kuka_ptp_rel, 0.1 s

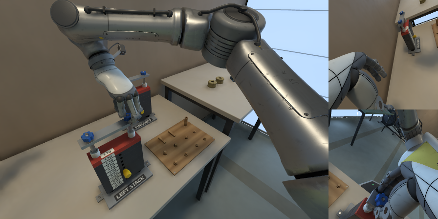R joints 110 27 -74 86 142 -114 -124, 495 28 303, 0 2 -100, -82 -57 -1, 34, tips 14 25 134, 26 76 136, 7 76 135, -11 44 71. L joints 100 106 -76 119 110 -65 12, 536 418 372, -1 0 -100, -91 42 1, 62, tips 12 -12 134, 26 -90 135, 7 -90 135, -11 -43 71. Torso joints 616. Base. Head -11 36. Camera 142 -14 571, 79 -15 -59, -19 -98 0

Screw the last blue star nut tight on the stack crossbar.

R: PTP_REL {A1 2.62, A2 -0.25, A3 -2.72, A4 2.58, A5 -2.71, A6 0.38, A7 -10.03}
R: GRIP(34.3)
L: PTP_REL {A1 0.07, A2 -0.16, A3 0.05, A4 -0.13, A5 0.00, A6 -0.15, A7 0.06}
L: GRIP(61.5)
SET_torso({t1 -0.9})
